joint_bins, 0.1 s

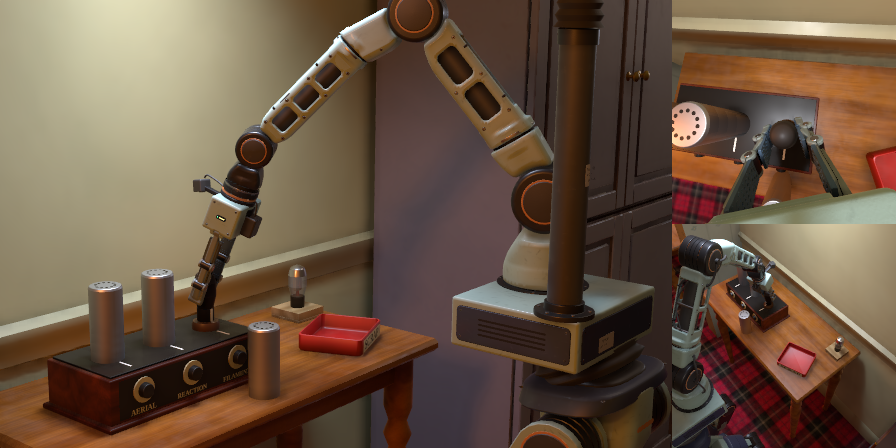R joints -24 32 4 103 -11 24 14, 562 262 163, 34 13 -93, 37 -93 1, 38. Torso joints 345. Base. Camera -781 1515 666, 62 -75 -21, -77 -64 1

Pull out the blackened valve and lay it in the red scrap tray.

129 127 129 126 129 131 127 53 128 128 128 128
